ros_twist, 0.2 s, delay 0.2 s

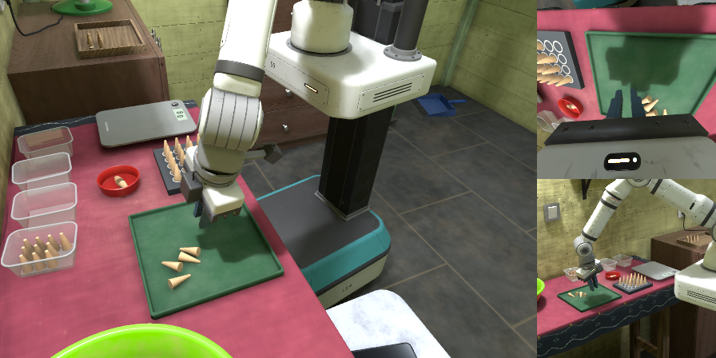R 529 282 51, 9 -30 -95, 5 95 -30, 14. Base. Camera 715 721 506, -46 -64 -62, -83 56 4

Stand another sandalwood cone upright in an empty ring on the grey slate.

twist: {linear: {x: 0.058, y: 0.090, z: -0.019}, angular: {x: 0.53, y: -0.05, z: -1.54}}
gripper: {position: 0.014}
cmd_vel: {linear: {x: 0.000, y: 0.000}, angular: {z: 0.00}}
